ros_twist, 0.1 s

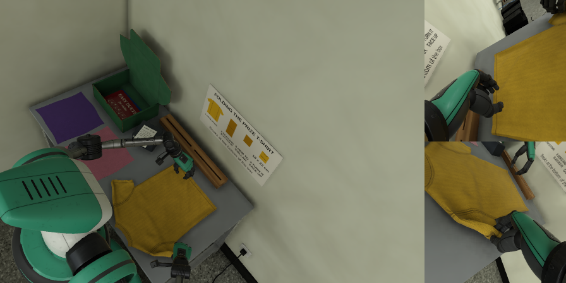R 334 -204 23, 0 -1 -100, 69 73 0, 0, tips 15 45 122, 20 58 125, 4 55 124, -13 53 122, -27 55 109. L 562 94 74, 0 1 -100, -42 91 1, 30, tips 15 -24 124, 21 -69 125, 4 -69 126, -13 -69 122, -27 -71 110. Base. Camera -9 -426 1534, 46 33 -82, 78 -60 19

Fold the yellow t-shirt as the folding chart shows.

right_twist: {linear: {x: 0.015, y: 0.040, z: -0.002}, angular: {x: 0.01, y: 0.01, z: 0.11}}
right_gripper: {position: 0.000}
right_thumb: {thumb_x: 0.000, thumb_y: 0.000, thumb_z: 0.000}
right_index: {index_x: 0.000, index_y: 0.000, index_z: 0.000}
right_middle: {middle_x: 0.000, middle_y: 0.000, middle_z: 0.000}
right_ring: {ring_x: 0.000, ring_y: 0.000, ring_z: 0.000}
right_little: {little_x: 0.000, little_y: 0.000, little_z: 0.000}
left_twist: {linear: {x: 0.000, y: 0.000, z: 0.000}, angular: {x: 0.00, y: 0.00, z: 0.00}}
left_gripper: {position: 0.030}
left_thumb: {thumb_x: 0.000, thumb_y: 0.000, thumb_z: 0.000}
left_index: {index_x: 0.000, index_y: 0.000, index_z: 0.000}
left_middle: {middle_x: 0.000, middle_y: 0.000, middle_z: 0.000}
left_ring: {ring_x: 0.000, ring_y: 0.000, ring_z: 0.000}
left_little: {little_x: 0.000, little_y: 0.000, little_z: 0.000}
cmd_vel: {linear: {x: 0.004, y: 0.002}, angular: {z: -0.14}}
